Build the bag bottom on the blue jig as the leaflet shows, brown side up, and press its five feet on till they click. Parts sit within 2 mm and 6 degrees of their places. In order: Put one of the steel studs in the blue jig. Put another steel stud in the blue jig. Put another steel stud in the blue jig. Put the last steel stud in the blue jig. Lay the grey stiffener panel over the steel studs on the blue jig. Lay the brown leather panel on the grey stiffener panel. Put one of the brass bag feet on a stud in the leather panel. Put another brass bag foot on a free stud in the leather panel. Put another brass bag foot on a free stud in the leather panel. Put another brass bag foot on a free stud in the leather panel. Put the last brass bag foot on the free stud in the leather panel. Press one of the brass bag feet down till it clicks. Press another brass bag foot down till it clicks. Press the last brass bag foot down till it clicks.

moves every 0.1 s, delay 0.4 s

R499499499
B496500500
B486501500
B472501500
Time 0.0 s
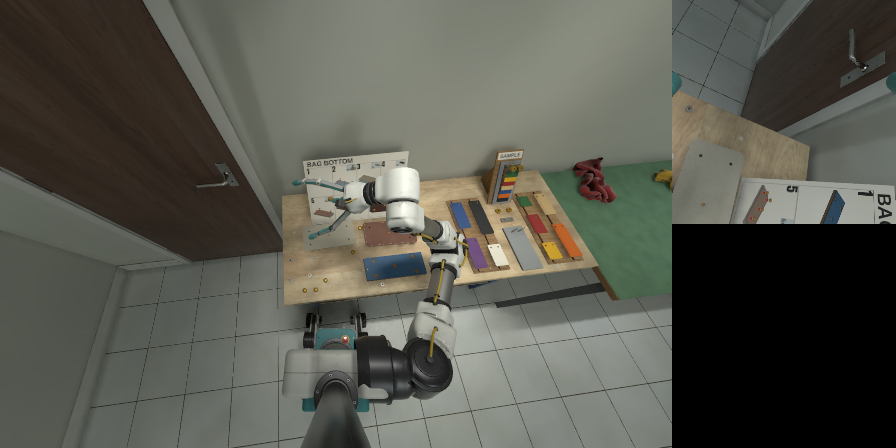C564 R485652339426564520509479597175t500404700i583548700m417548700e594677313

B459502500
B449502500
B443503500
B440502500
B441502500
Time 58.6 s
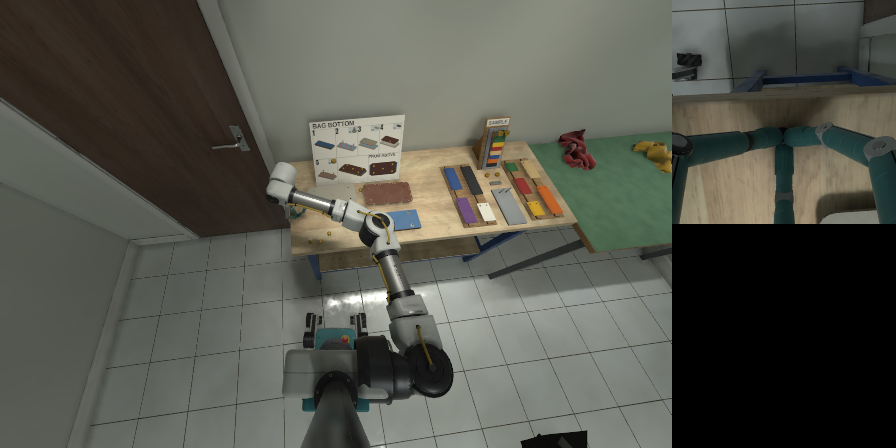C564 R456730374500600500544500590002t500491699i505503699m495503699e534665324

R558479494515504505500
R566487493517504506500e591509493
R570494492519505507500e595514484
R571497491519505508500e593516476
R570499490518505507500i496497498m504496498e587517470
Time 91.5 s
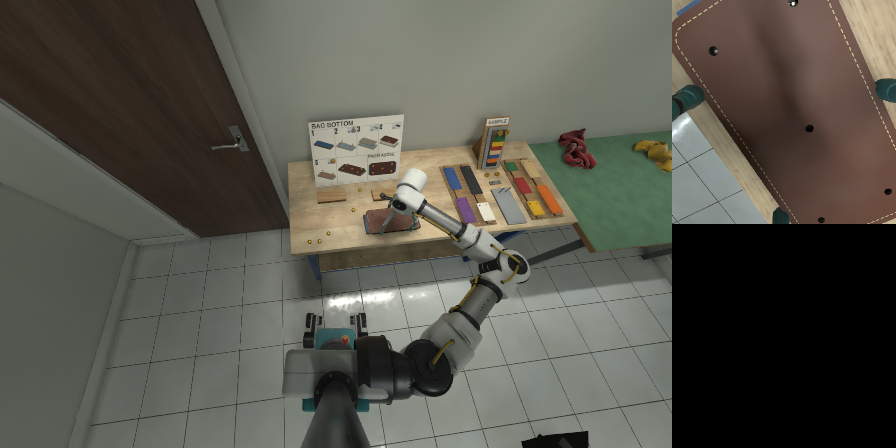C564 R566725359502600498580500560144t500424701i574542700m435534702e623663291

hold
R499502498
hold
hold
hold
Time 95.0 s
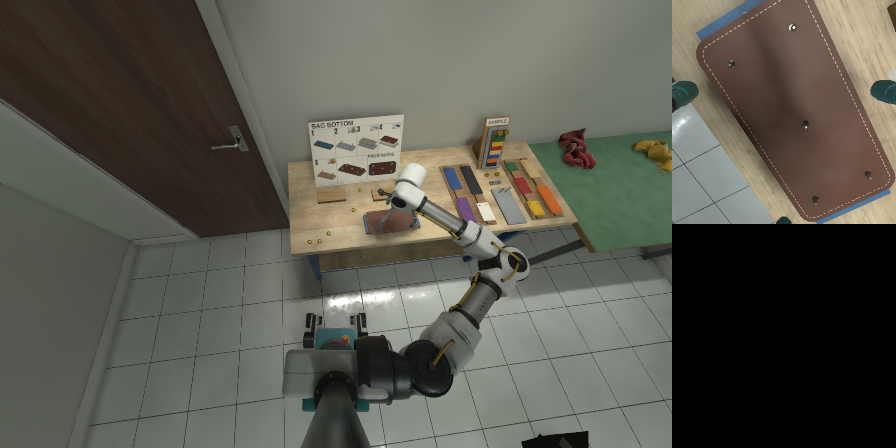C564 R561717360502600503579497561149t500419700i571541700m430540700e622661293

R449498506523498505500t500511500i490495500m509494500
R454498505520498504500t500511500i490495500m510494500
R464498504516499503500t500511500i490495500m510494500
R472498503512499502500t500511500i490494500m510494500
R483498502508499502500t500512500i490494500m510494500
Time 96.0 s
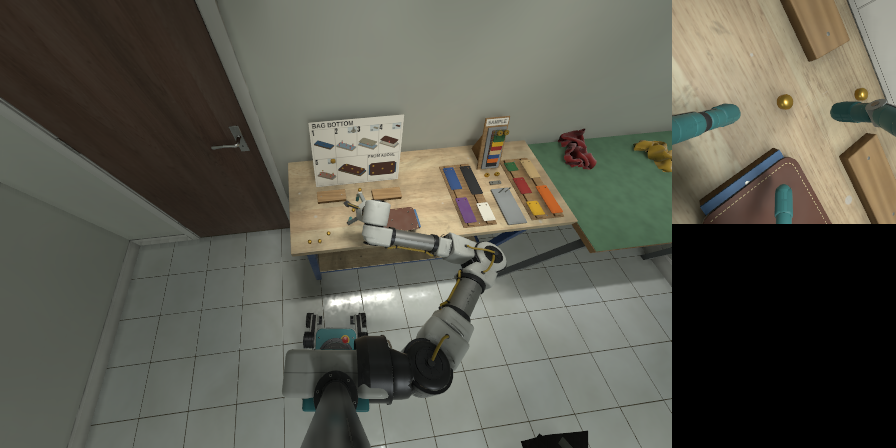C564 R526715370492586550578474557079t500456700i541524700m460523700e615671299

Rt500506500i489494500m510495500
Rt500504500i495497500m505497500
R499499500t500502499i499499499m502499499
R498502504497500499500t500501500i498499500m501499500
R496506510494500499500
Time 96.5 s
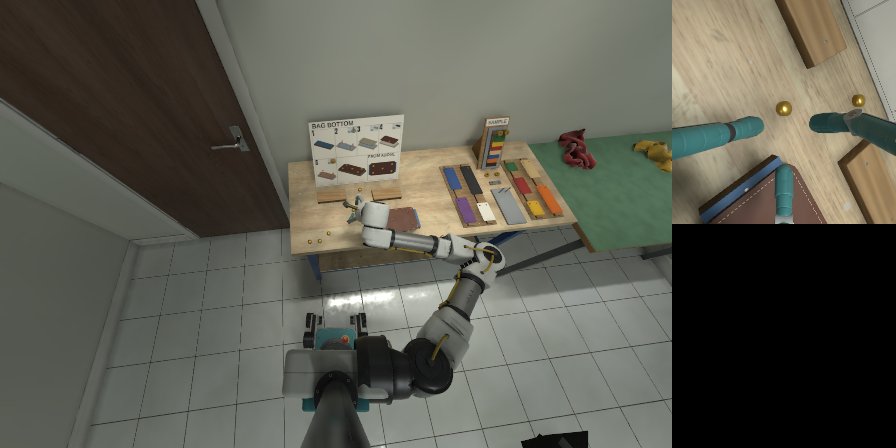C564 R525715370491585552578474557039t500477700i524514700m477513700e615671299

R494512518490500498500
R493516524487500497500e478495519
R492518525484500497500e473493523
R492518524482500496500
R493518520480500496500
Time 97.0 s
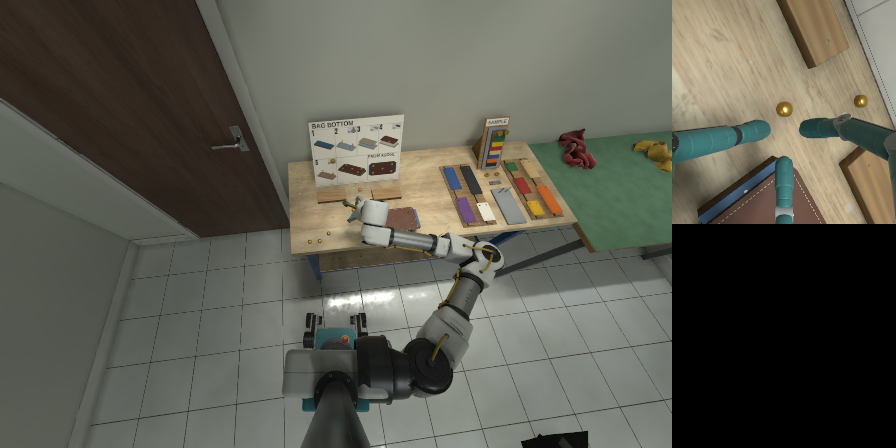C564 R525716372491587549577475558027t500480700i517510700m483510700e613671301

R494516517480500496500
R495514512480500497500
R496512508482500497500
R497510504485500497500
R498508501489500497500
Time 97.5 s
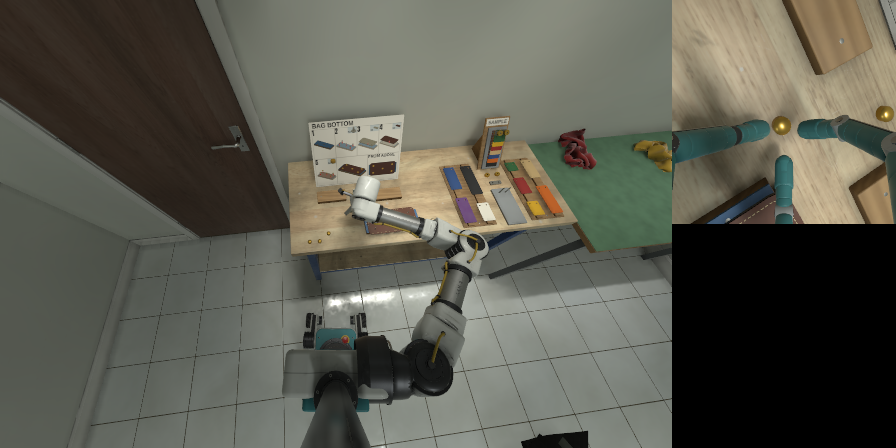C564 R523724380495596528577485563026t500480700i516510700m483510700e602669310

R499506500492500498500
R499504500
hold
R499501499
hold
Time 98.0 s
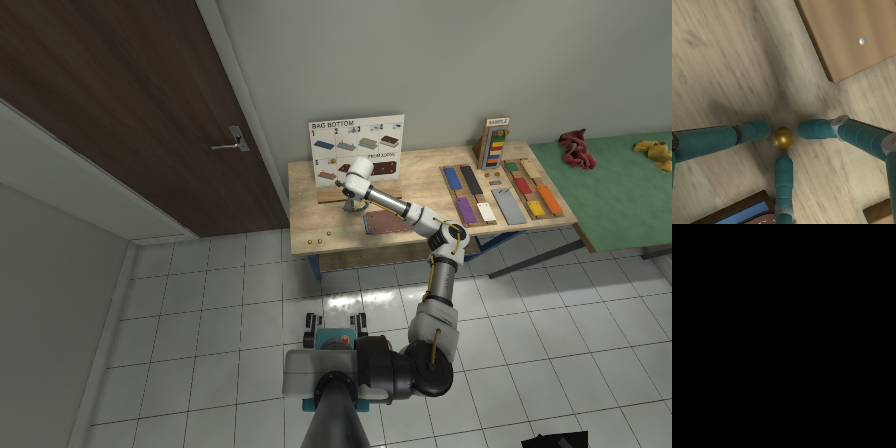C564 R522729382499600505576497565026t500480700i516510700m483510700e590667317

hold
hold
hold
Rt500506500i495497500m505497500
hold
Rt500506500i495497500m505497500
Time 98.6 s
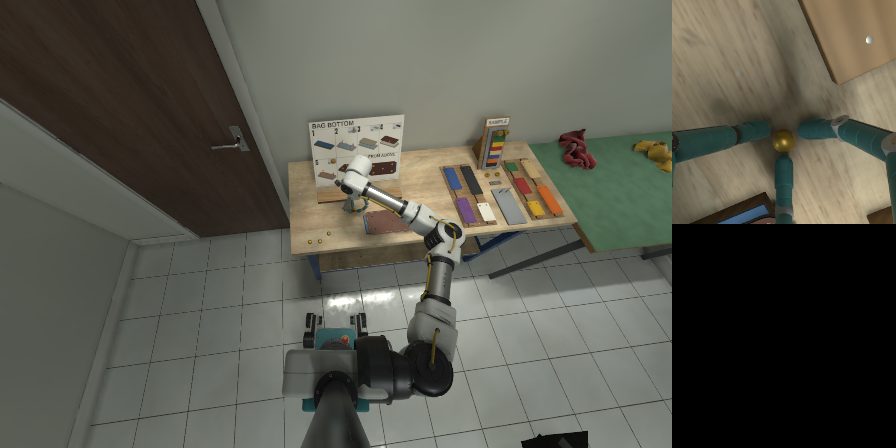C564 R522731382500600500576500565026t500480700i516510700m483510700e588668318

Rt500506500i495497500m505497500
Rt500502499i499499499m502499499
Rt500505498i493496497m507496497
Rt500506497i492495496m509495496
R499499499m508495497
R499497499
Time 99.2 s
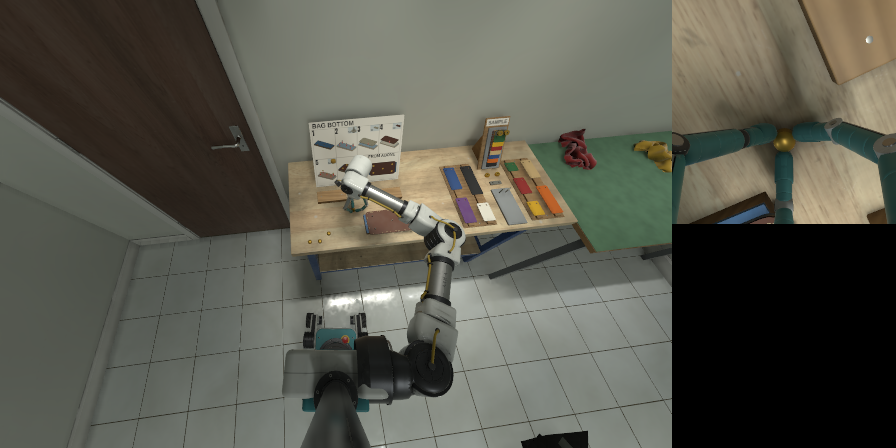C564 R522731382500600500576500565015t500487701i512508700m487507700e588668318

R499494499
R500489498502500500500
R500484497504501501500
R505480493508501501500
R511476487512501501500
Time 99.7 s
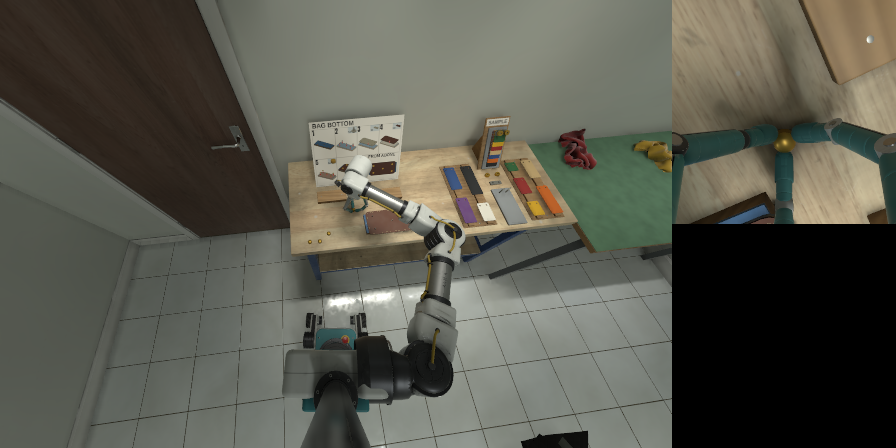C564 R522731382500600500576500565014t500488699i511507699m488507699e588668318

R518474480515501501500e543494477
R525474473518502502500
R530477468519502502500
R533482465520502502500
R533486465519502501500
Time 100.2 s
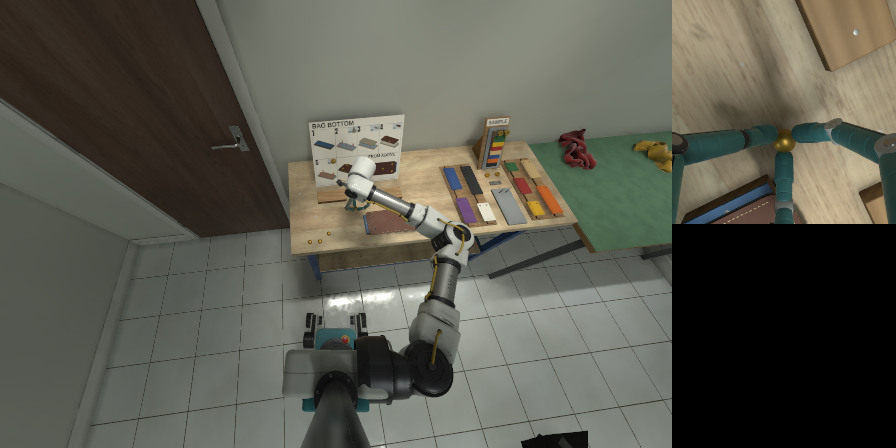C564 R525724380499600510577494564014t500488699i511507699m488507699e593666315

R531490466518502501500
R526492470516502501500
R521494476512502501500
R514496483509501500500
R508497490
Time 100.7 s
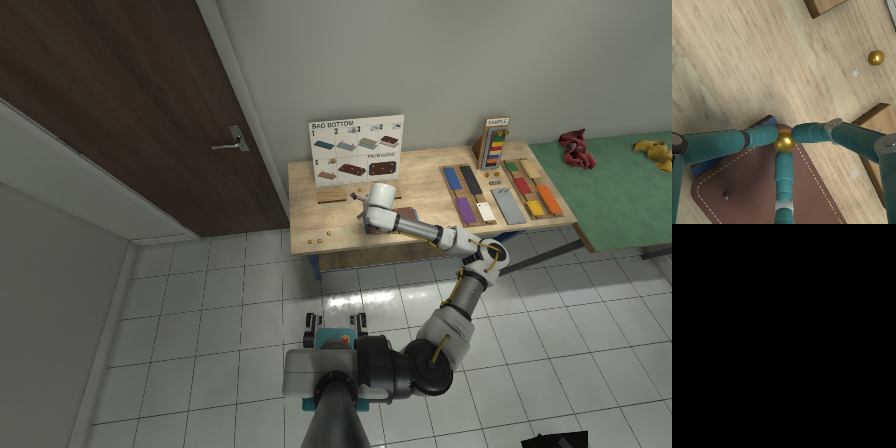C564 R537717370498593537579479558014t500488699i511507699m488507699e614666301

hold
Ri492497498m508496498
hold
R499499499
hold
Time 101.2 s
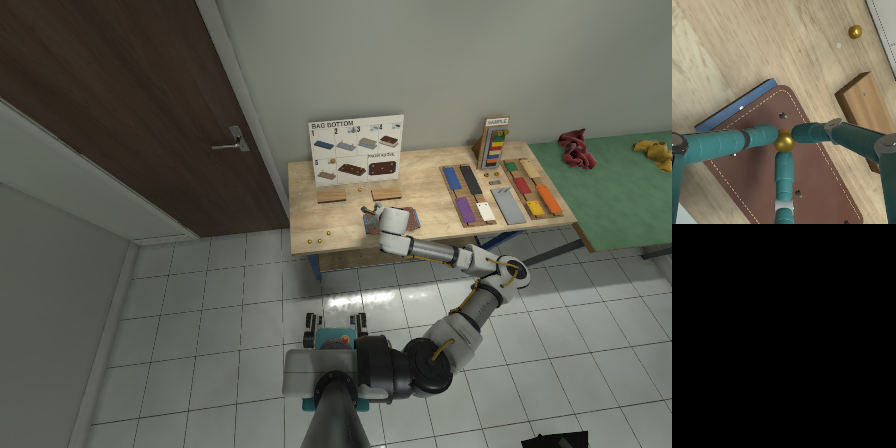C564 R544714363498586550580471553014t500488699i511507699m488507699e626668288

hold
R498502504497500500500
R497504509493500500500
R496507516489500499500e489494516
R495509519485500499500
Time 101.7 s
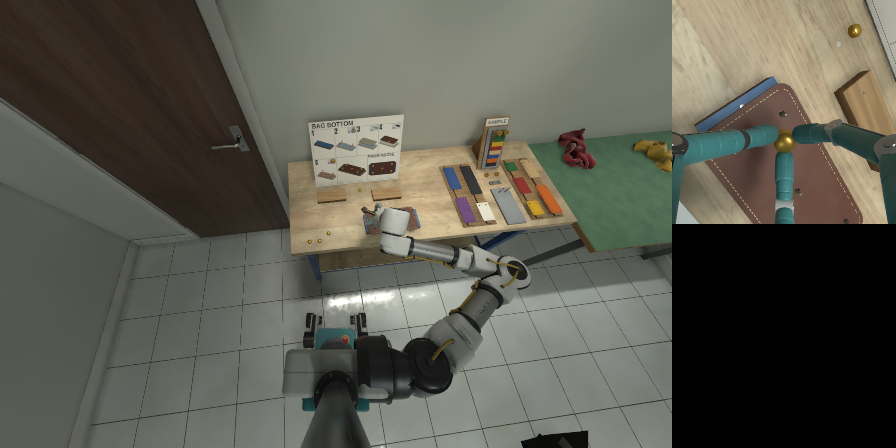C564 R544714363498586550580471553014t500488699i511508700m488507700e626668287

R496510519482500499500t500504499i493495497m508496496
R496510517479500499500
R496509515479500499500
R496509512479500499500
R496508508481500499500
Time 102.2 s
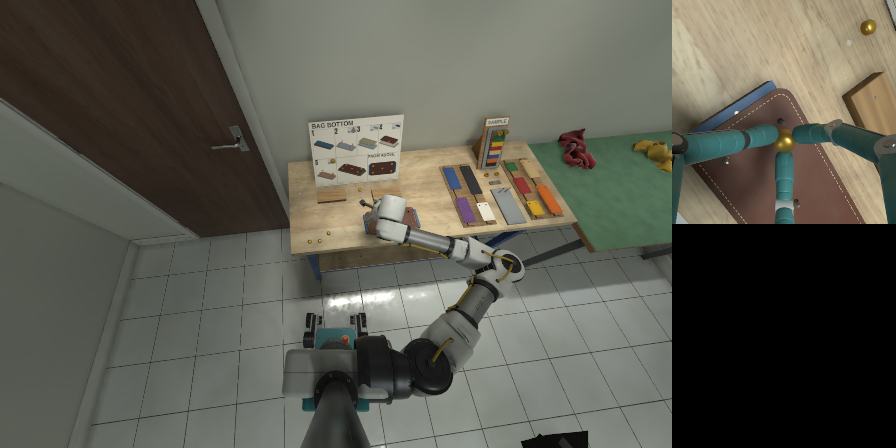C564 R544718367499592538580478556014t500488699i511508700m488507700e622667292

R497507504484500499500
R498506502488500500500
R499505501491500500500
R500504500
R499503499
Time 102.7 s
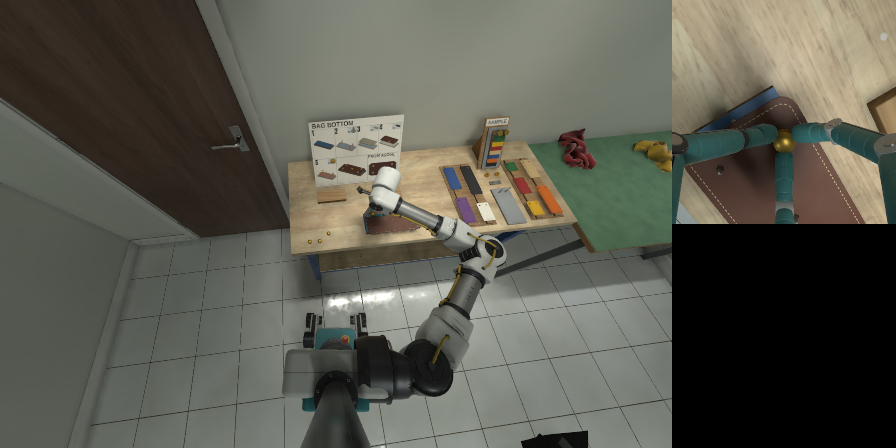C564 R543723371500599510580494560014t500487699i511507699m489507699e612665303

R499502499
hold
hold
hold
Rt500504499i494498498m506497499
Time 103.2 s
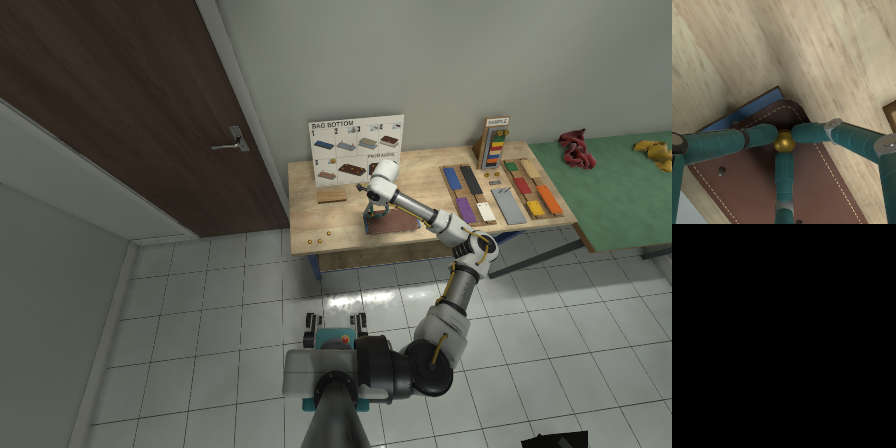C564 R543725371500600500580500560014t500487699i511507699m488507699e608665306

Rt500501500i498499500m502499500
Rt500499500i501500500m499500500
Rt500499500i501500500m499500499
Rt500498500i502501500m499501500
Rt500497500i502501500m498501500
Rt500496500i503502500m497502500
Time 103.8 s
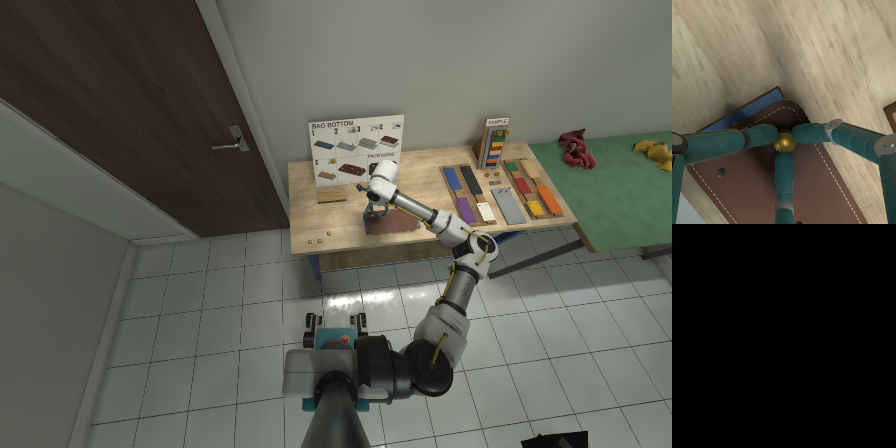C564 R543725371500600500580500560014t500487699i511508700m488507700e608665306

Rt500496500i503501500
hold
hold
hold
R499496499
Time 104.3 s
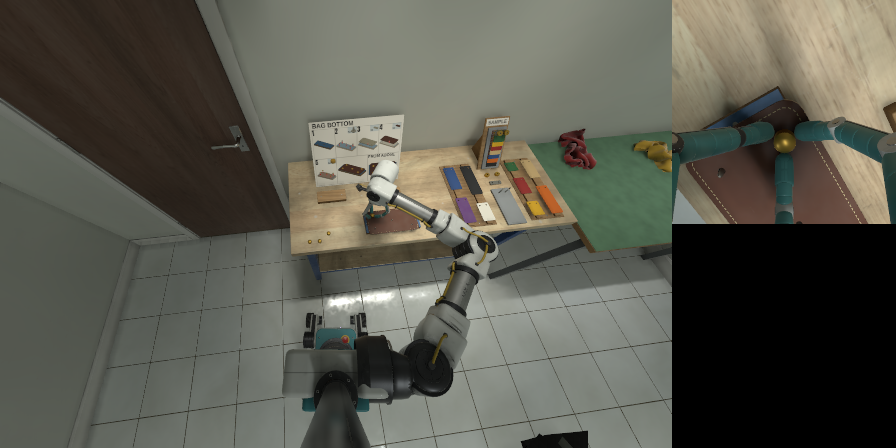C564 R543725371500600500580500560020t500484700i514509700m486509699e608665306

R499493499501500500500
R499489498503500500500
R499485499506500500500
R497481503511500500500
R494479510515501501500
R490480521519501502500e508497494
R487484531522501503500e505501496
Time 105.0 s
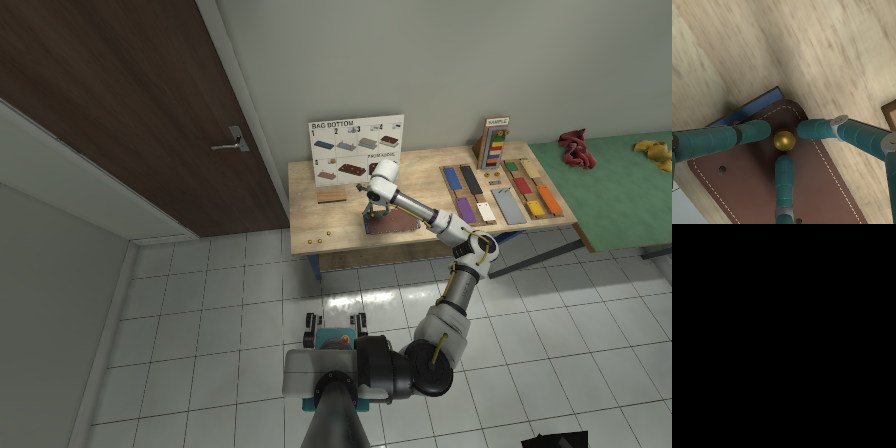C564 R543724371500600501580500560026t500481700i516509700m484510699e608665306

R484490537524501503500e503506497
R483495539525501503500
R484498536523500503500
R487499532520500503500
R489501525516500502500
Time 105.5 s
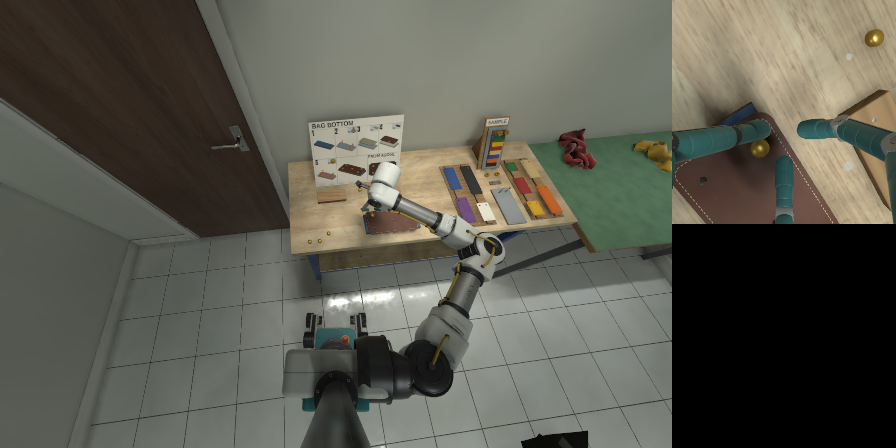C564 R541717377499598519580490559026t500481700i516510700m484510699e611663304

R492501519512500502500
R494500511508500501500
hold
hold
hold
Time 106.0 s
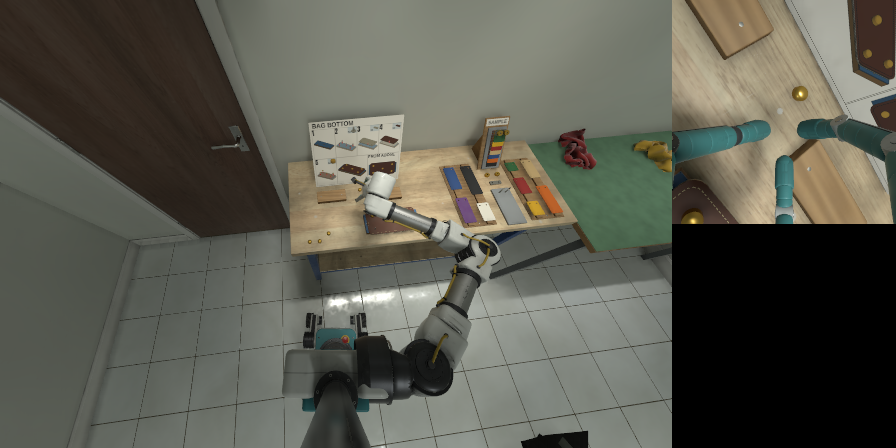C564 R535715395495587550582475552026t500481700i516510700m484510699e610668304

hold
hold
hold
R498502505497500500500
R497505512494500499500
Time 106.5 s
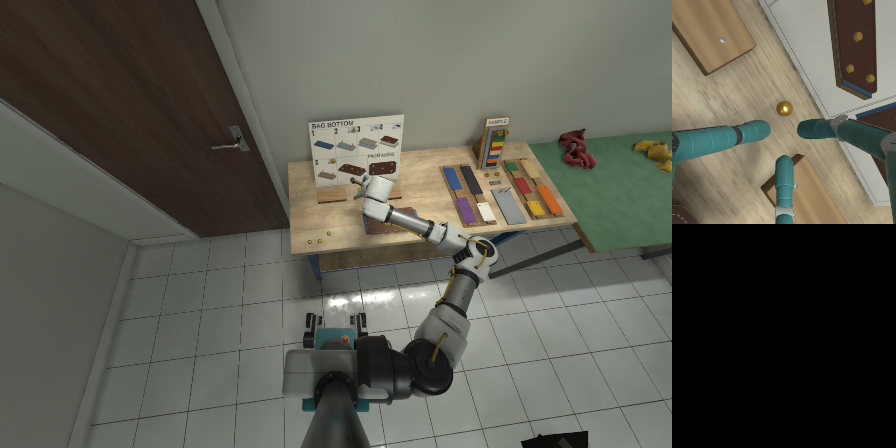C564 R534715398494583555582472550026t500481700i516510700m484510699e610670304

R495510521489500499500
R494514527486500498500
R494516528483500498500e460489528
R494517527480500498500
R495515522479500497500
R495515517478500497500
R496514511479500497500
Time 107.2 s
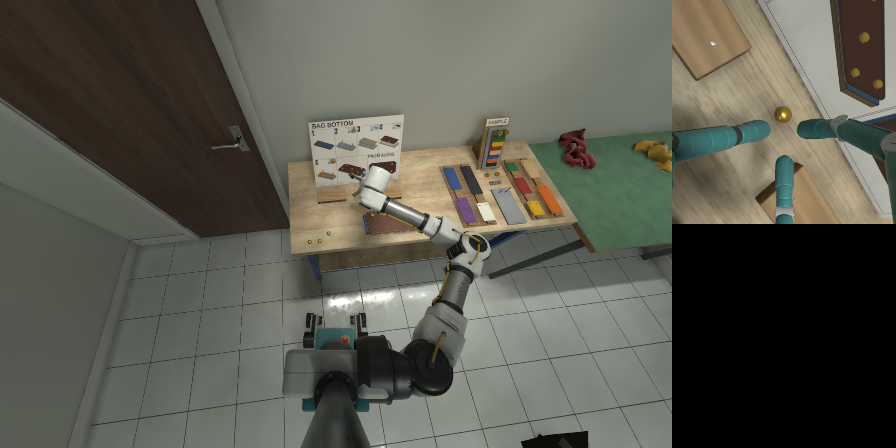C564 R533719403495588547582477553026t500481700i516510700m484510699e603669309

R497513506481500498500
R498510503484500498500
R499508501487500499500
R499506500491500499500
R499504499
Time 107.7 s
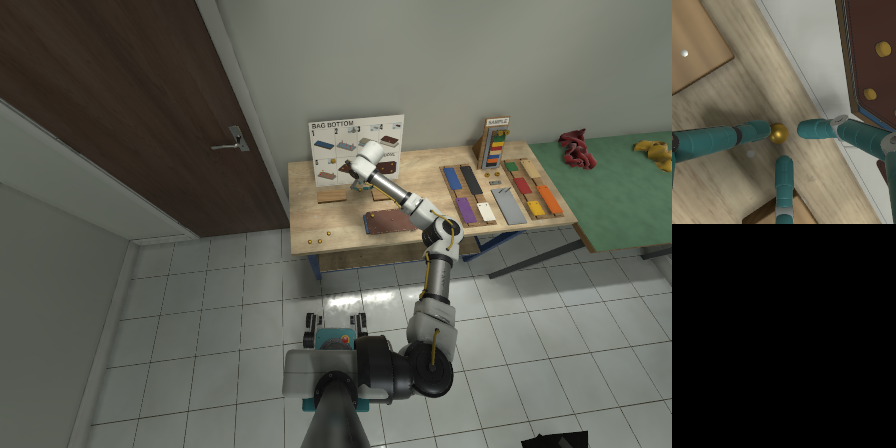C564 R532727411498598518581491558026t500481700i516510700m484510699e583664320

R499502498498500499500
hold
hold
hold
hold
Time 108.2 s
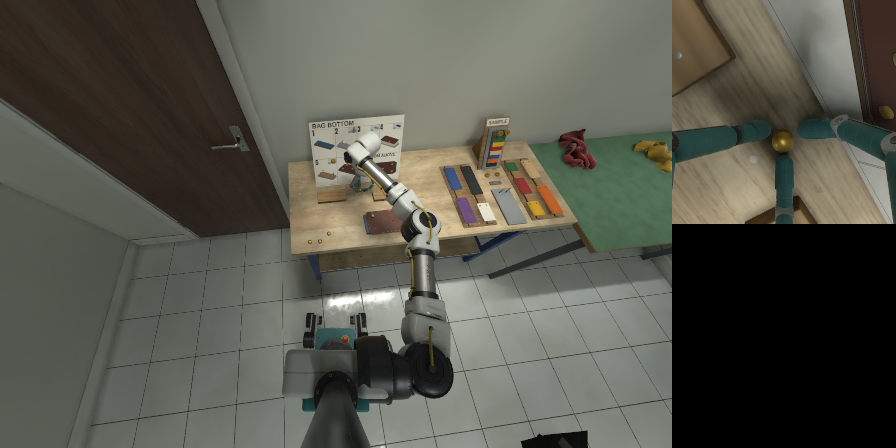C564 R532731411499600500581500559026t500481700i516510700m484510699e568662324

hold
Rt500505500i495497500m503498501
hold
Rt500505500m504497500
Rt500505500i495497500m505497500
Rt500506500i495497500m505497500
Rt500502499i498498499m502499499
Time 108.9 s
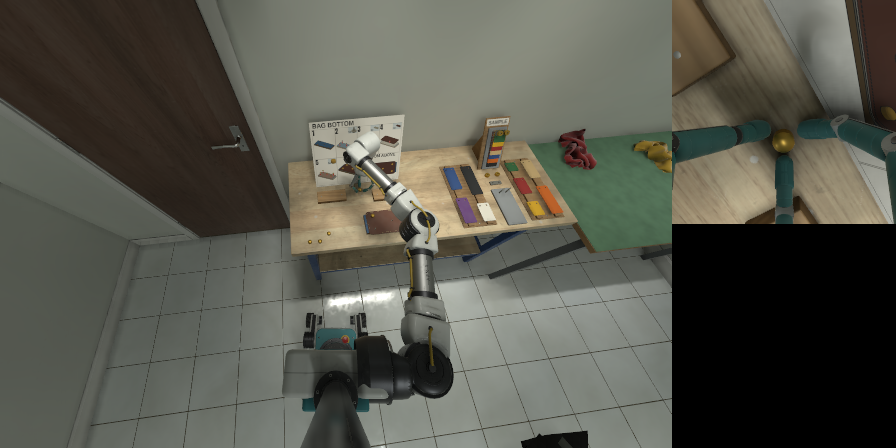C564 R532731411500600500581500558024t500482700i516509700m484510699e567662325

Rt500505497i493495496m508495496
Ri492495496
R499497499
R499493498501500500500i493496498m507496498
R500485497502500500500
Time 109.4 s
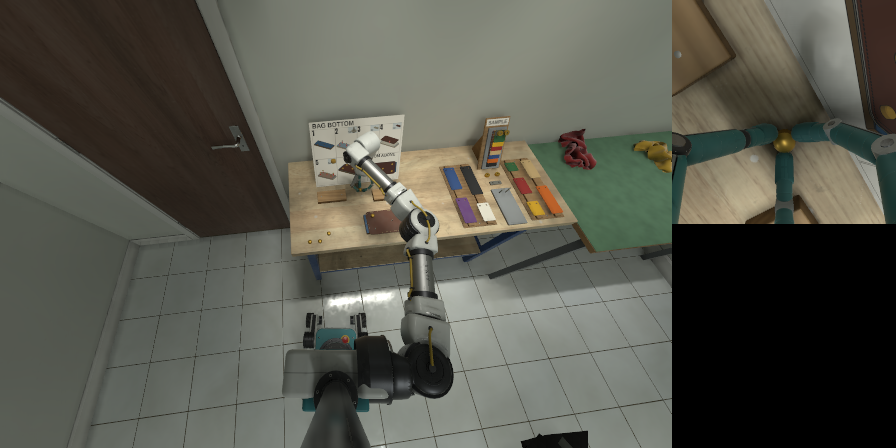C564 R532731411500600500581500558015t500487700i511507701m487508701e567662325

R503476493504501500500
R508471484506501500500e540493491
R517470470508502500500e562495482
R525473457510502500500
R531479447513502500500
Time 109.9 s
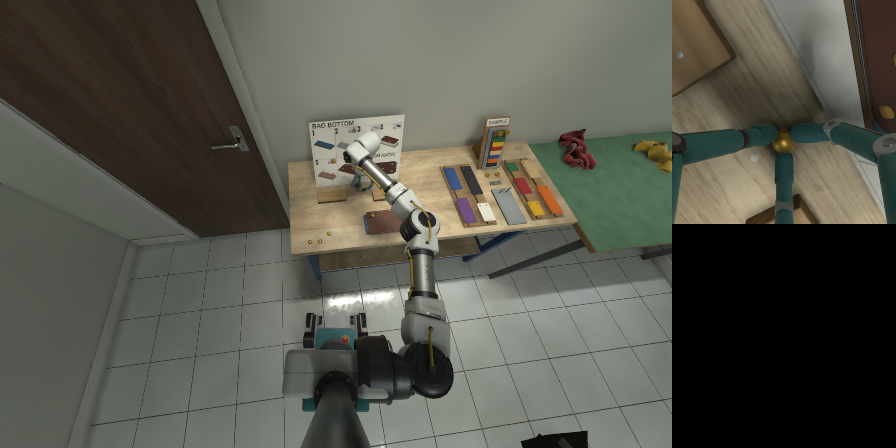C564 R532730410500600501581500558014t500487699i511506699m488507699e568661324

R534485440516502499500
R536490436518503499500
R537492433519503500500e577509438
R537493432517503500500e570505435
R536493433515503500500e561502434
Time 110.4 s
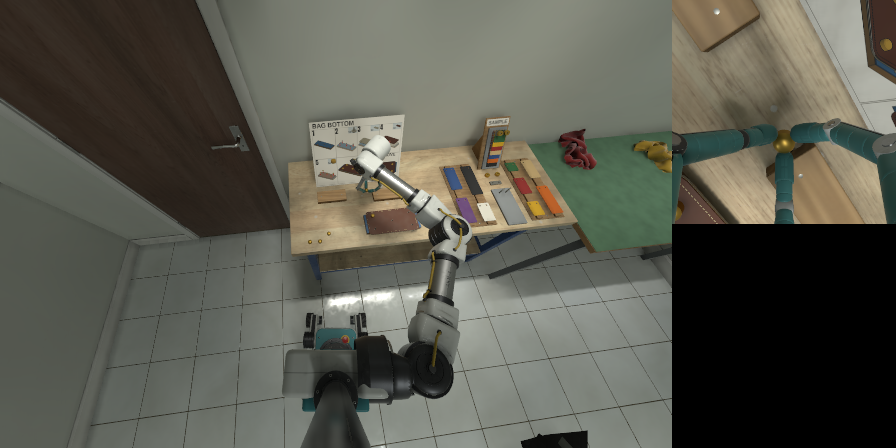C564 R538720402501599511582493556014t500487699i511506699m488508699e593660316

R534494437511502499500e551498437
R532494443508502499500
R526495454
R519496466502501499500
R510497480500501499500
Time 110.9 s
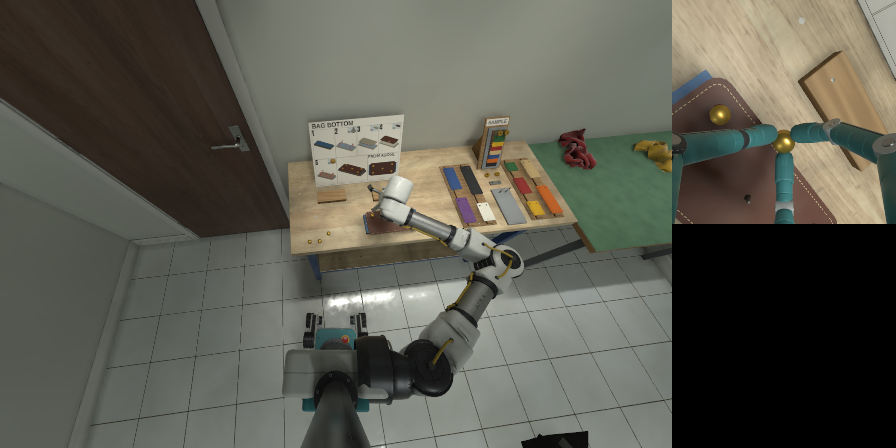C564 R553716378503593537584478549014t500487699i511506699m488508699e623663292

R504498490
hold
hold
hold
R499499500
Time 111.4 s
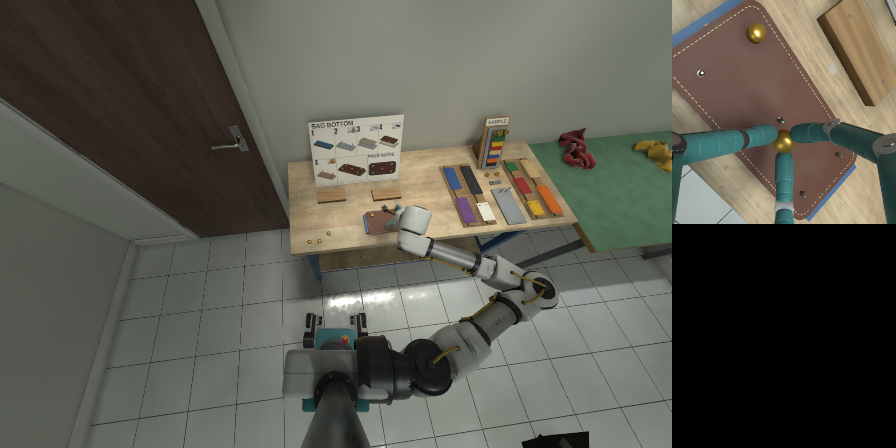C564 R564714359505589546585473545014t500487699i511506699m488508699e635662274

R499501504497500500500
R499504508494500500500
R499508514490500501500
R498510517487500501500
R498511518484500502500t500505499m507495497
R498511517482500502500
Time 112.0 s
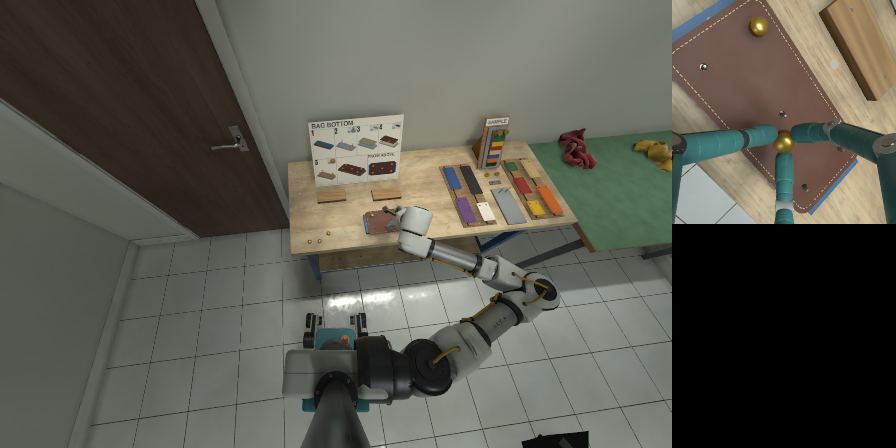C564 R565714358505589545585473544014t500487699i511506699m488508699e635662274

R498510514481500502500
R499510511481500502500
R499509507483500502500
R499508504486500501500
R499506502489500501500
